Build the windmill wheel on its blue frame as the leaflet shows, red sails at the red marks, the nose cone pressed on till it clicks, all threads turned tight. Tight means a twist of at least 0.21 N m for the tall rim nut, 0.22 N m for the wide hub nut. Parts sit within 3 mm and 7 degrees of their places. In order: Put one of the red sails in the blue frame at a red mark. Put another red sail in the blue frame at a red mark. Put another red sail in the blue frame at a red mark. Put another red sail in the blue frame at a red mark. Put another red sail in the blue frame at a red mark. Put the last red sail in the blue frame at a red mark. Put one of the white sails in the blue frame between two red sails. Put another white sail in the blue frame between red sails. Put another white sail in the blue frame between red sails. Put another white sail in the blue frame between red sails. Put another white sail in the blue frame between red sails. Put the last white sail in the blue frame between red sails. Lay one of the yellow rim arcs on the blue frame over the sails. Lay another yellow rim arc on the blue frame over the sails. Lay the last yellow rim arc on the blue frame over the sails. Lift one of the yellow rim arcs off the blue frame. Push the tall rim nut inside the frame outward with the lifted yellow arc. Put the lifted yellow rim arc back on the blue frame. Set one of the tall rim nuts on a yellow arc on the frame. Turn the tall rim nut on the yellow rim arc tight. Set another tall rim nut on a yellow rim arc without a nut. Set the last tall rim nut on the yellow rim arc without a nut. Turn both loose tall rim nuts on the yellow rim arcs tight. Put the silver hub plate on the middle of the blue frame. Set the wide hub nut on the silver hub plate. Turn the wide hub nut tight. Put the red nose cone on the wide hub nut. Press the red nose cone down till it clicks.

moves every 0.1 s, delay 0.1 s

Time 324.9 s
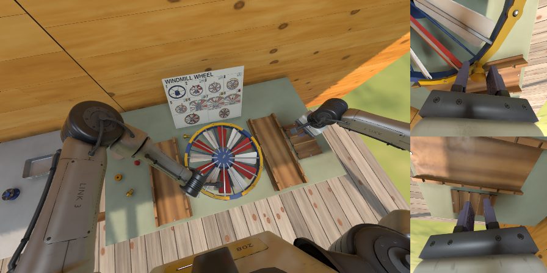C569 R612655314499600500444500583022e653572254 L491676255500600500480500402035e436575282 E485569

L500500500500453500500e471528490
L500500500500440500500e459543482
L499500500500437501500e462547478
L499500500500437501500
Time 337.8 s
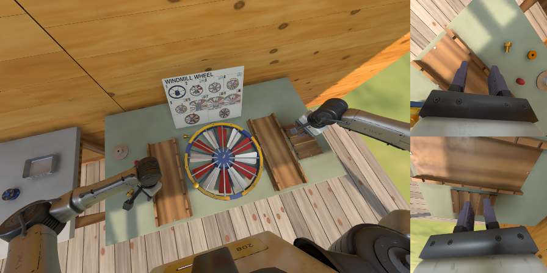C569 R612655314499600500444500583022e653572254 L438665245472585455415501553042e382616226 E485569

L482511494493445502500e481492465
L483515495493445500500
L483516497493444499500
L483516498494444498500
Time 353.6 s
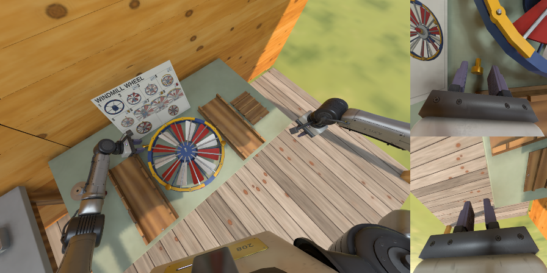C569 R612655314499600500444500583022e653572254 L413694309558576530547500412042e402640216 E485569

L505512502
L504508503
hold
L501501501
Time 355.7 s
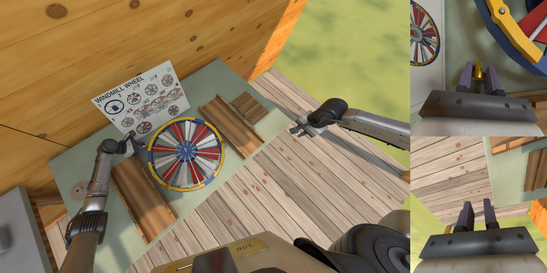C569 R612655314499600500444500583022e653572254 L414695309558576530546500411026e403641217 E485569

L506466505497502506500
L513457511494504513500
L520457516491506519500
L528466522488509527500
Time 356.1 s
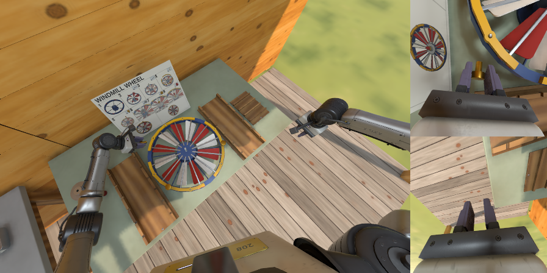C569 R612655314499600500444500583022e653572254 L417682311551582525544500410026e399638218 E485569

L534478527486510534500
L540489532485512540500
L542496534486512544500e548472574
L541498534488512544500
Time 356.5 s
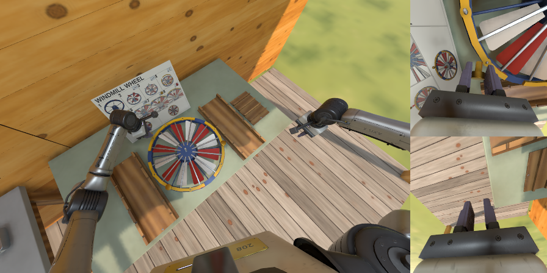C569 R612655314499600500444500583022e653572254 L432672323504600501529500404026e411627248 E485569

L536497532491512541500
L528497524494509531500
L519498516497506521500
L508500507498503511500
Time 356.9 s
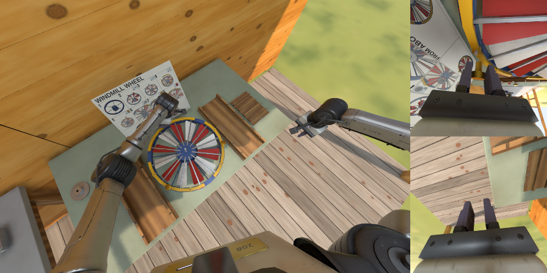C569 R612655314500600500444500583022e653572254 L445671335454588493515500401026e433618265 E485569

L502500502
hold
hold
L501502500
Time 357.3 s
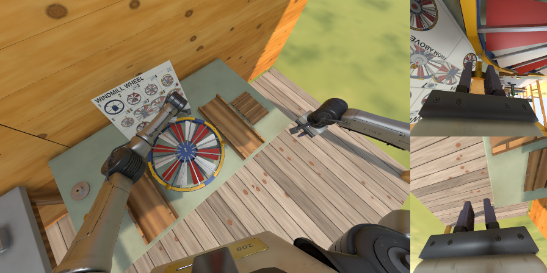C569 R612655314499600500444500583022e653572254 L446671336448585493513500401026e436617267 E485569

L500504500500501499500
L500507500
L499508500
L500508500
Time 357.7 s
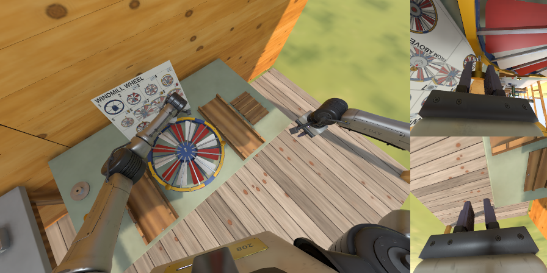C569 R612655314499600500444500583022e653572254 L446673336449586493513500401026e437618266 E485569

L500507500
hold
hold
R500500500500500500521 L499502499500500500510
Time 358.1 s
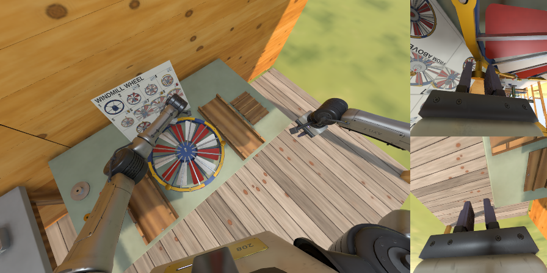C569 R612655314499600500444500583022e653572254 L446675336449586493513500401026e437618266 E485569

L499502499500500500507
hold
hold
L500501500
hold
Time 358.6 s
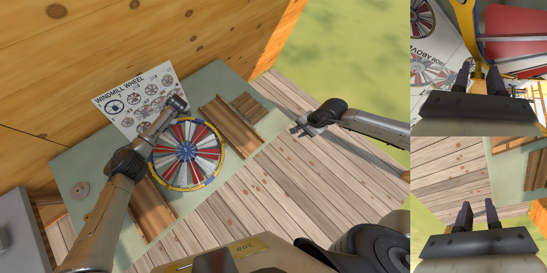C569 R612655314499600500444500583036e653572254 L446675336449586493513500401033e437618266 E485569

hold
hold
R498500500500499500500 L499500500501498498500
R490502499500492500500 L499499500502490490500
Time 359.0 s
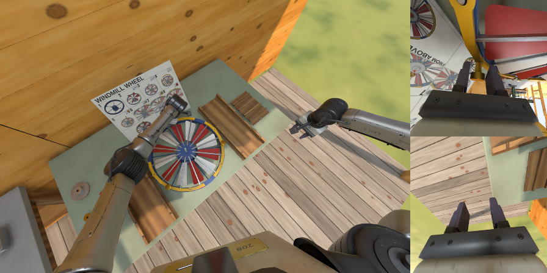C569 R611655314499600500444500583043e653572254 L446675336449586493513500401033e437618266 E485569

R478503498500483500500 L498499500504481481500
R459506496500470500500 L498499500507475476500
R444509495500458500500 L498500500509474476500e477510487
R434511494500450500500 L498501499511474477500
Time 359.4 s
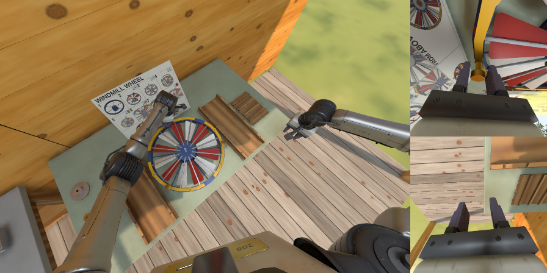C569 R597657313499600500416500555043e650577261 L446675336480598490543500410033e431621263 E485569

R431511494500447500500 L497501500512476480500
R430510494500446500500 L498501500509484487500
R431510494500447500500e464524542 L500500500
R432510494500448500500e459522542
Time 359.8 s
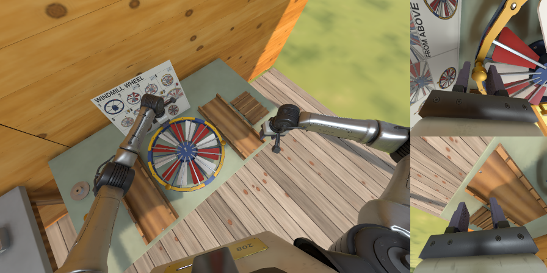C569 R572661311500600499400500492043e642585273 L445675336500600500563500422033e425625257 E485569

R433509495500448500500e455521540
R436510494500451500500e453521536
R440509494500454500500e453516533
R445508495500458500500
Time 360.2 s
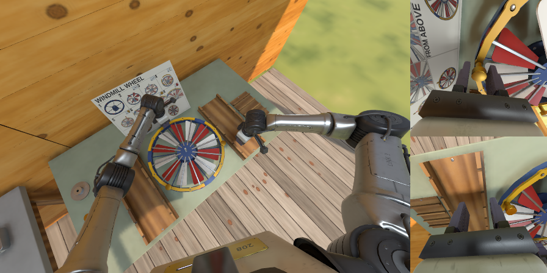C569 R542665308501600500436500423043e619596292 L445675336500600500563500422033e425626257 E485569

R451507496500462501500
R467509497500475501500
R484510498501488500500
R493514499500493500500
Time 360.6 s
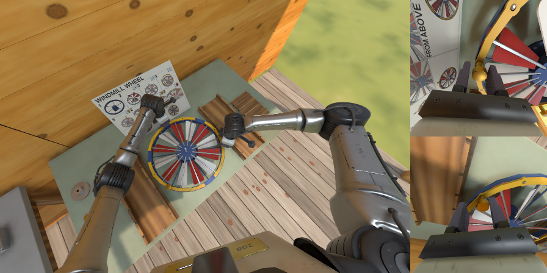C569 R528668307500600500469500405043e607598298 L445675336500600500563500422033e425626257 E485569

R493517499500493500500
R492516499500494500500
R494511499500496500500
R497506500
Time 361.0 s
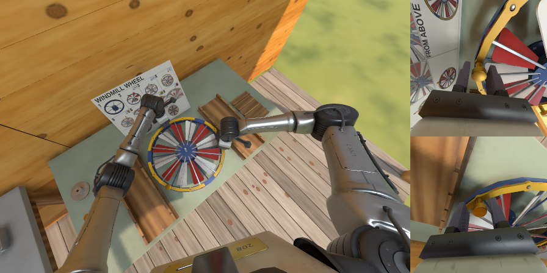C569 R525675306500600500478500403043e602602299 L445675336500600500563500422033e425626257 E485569

hold
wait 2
R500500500500500500460 L500500500500500500467
R500500500500500500460
R500500500500500500460
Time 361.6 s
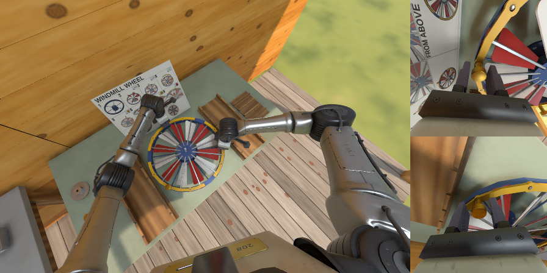C569 R525675306500600500478500402043e601602299 L445675336500600500563500422033e425626257 E485569

hold
R500500500500500500463
hold
hold
